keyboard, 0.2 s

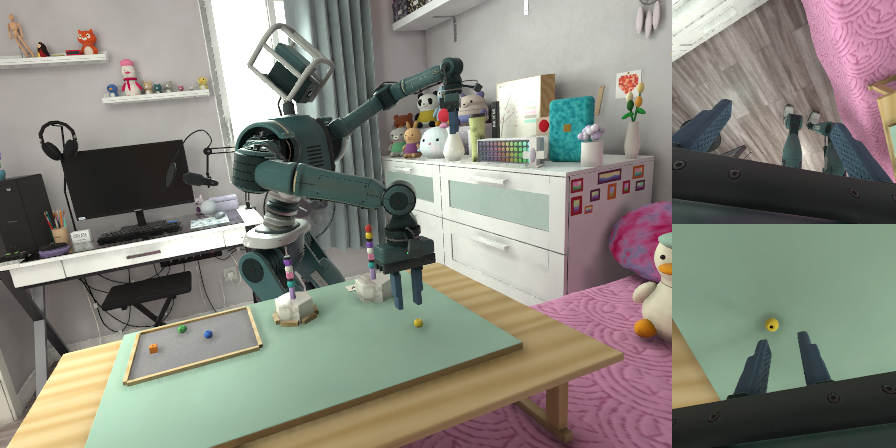R 105 355 752, 0 100 -2, -94 0 -33, 31. L 413 63 1468, 0 100 0, -35 0 -94, 110. Base. Camera 1197, -3 24 97, 99 11 0

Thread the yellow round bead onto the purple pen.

R> d12 f5 s4 i1
